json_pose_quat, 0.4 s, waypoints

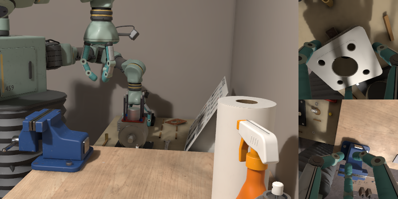R 481 -57 349, 0 0 -100, 11 -99 0, 22, tips 0 -19 146, 16 10 147, -16 10 146. L 287 489 57, 0 0 -100, 94 35 0, 121, tips 0 64 148, 62 -35 147, -62 -35 147. Base. Camera 1046 -886 494, -44 88 -21, 89 45 3
{"right": {"position": [0.481, -0.057, 0.349], "rotation": [0.000, 0.999, 0.053, 0.000], "gripper": 0.022, "thumb": [0.000, -0.019, 0.146], "index": [0.016, 0.010, 0.147], "middle": [-0.016, 0.010, 0.146]}, "left": {"position": [0.287, 0.489, 0.057], "rotation": [0.002, 0.570, 0.822, 0.000], "gripper": 0.121, "thumb": [0.000, 0.064, 0.148], "index": [0.062, -0.035, 0.147], "middle": [-0.062, -0.035, 0.147]}, "base": [0.000, 0.000, 0.000]}

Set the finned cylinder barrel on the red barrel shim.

{"right": {"rotation": [-0.001, 0.999, 0.053, 0.001], "middle": [-0.017, 0.010, 0.146]}, "left": {"rotation": [0.002, 0.570, 0.822, 0.001], "gripper": 0.093, "thumb": [0.000, 0.032, 0.145], "index": [0.014, -0.011, 0.143], "middle": [-0.013, -0.010, 0.142]}}
